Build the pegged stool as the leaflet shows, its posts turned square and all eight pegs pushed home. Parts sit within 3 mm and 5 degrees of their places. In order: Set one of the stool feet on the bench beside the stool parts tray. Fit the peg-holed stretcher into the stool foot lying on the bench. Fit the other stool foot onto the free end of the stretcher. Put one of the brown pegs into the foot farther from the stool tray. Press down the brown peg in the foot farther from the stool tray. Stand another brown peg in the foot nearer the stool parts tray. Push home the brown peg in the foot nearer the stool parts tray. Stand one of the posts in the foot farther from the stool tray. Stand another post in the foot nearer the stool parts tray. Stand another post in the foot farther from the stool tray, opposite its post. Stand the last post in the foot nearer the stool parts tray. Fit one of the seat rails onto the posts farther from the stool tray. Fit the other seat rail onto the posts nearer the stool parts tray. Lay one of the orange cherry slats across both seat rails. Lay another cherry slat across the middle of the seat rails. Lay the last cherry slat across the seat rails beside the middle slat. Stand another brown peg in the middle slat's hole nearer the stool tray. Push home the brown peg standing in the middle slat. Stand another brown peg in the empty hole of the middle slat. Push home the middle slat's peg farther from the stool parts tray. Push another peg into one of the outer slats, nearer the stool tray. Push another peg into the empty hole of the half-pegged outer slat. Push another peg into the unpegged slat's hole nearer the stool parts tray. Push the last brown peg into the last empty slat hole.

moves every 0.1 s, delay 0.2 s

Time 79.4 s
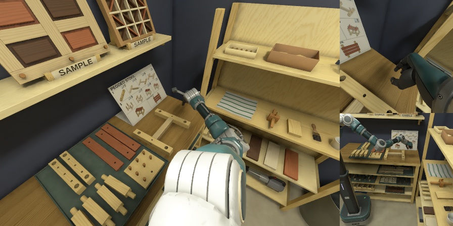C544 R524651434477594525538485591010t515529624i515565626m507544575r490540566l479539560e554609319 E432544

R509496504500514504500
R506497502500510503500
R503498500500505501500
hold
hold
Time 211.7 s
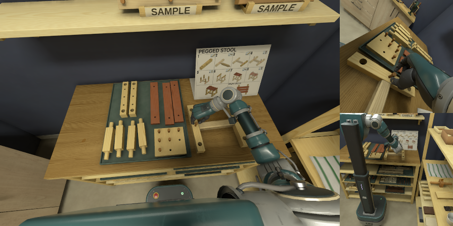C559 R534660333492600500401492488010t515529624i515564626m507543569r490540561l478540555e584620262 E496559

R500490499m500500502r500500502
R500490499r500500502l500500501
R499490499m500500501r500500502
R499491499r500500502l500501501
R499494499
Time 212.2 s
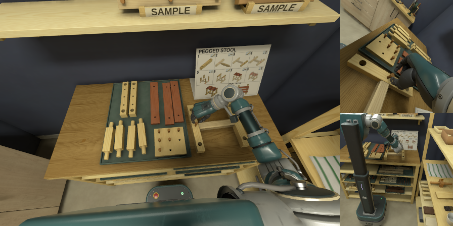C559 R534657333492600500401492488010t515529624i515564626m507543573r490540564l479538558e585619262 E496559

R499497499l500501501
hold
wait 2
Rt504502500i500502500m499500501
Rt526513498i499525500m499500514r500499505l500500501
Rt545531485i500553491m497529546r498509535l500499513
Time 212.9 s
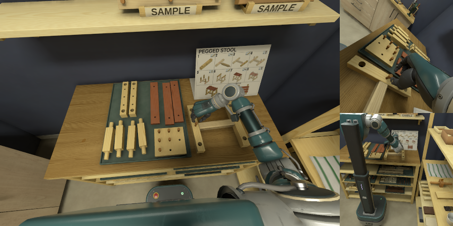C559 R534655333492600500401492488010t515529624i515564626m507543574r490540566l479539559e585619262 E496559

Rt546548469i505565479m497582544r493551554l493522540
Rt523556457i507550475m497602515r493595532l482564538
Rt499547461i509526482m501578486r493595497l479578514
Rt488529477i507510491r499558477l486560489
Rt492510492i504500501m501507494l496524486
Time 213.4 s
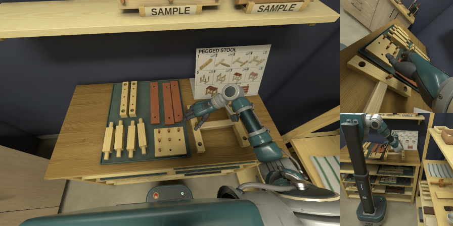C559 R534655333492600500401492488034t570584589i520634606m503631619r483608620l467578605e585619262 E496559

Rt496494506i496477518m500479513r501497503l500505496
Rt493478513i491444527m499431515r502456521l503480512
Rt483464513i493422520m501404482r505411505l511443510
Rt471455502i497432506m502423455r507409466l517425480
Rt472464494i500459497m502464454r506443449l514444461
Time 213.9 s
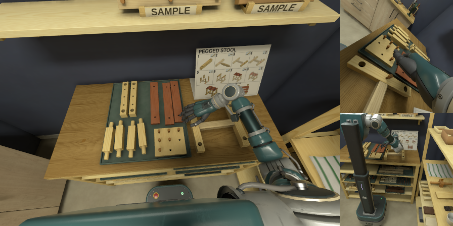C559 R534655333492600500401492488000t554589585i518603625m503601625r483617617l461607598e585619262 E496559

Rt480476493i501483496r503483464l509479463
Rt492490497i500496499m501499494l504497485
Rt496498498i501497499m500500498r500500494l501500494
R499499499499500502500t499499498l501500496
R500499500498500505500t499499499m500500499
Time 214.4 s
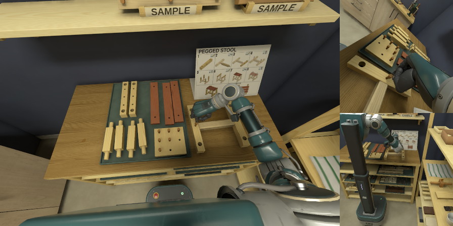C559 R534655333492600500401492488000t524545582i517549625m506544576r490540570l477539563e585619262 E496559

R501499501497500507500t498499499
R501500501496500508500
R501500500495500509500t498500499
R501500500495500510500
R501500500495500510500
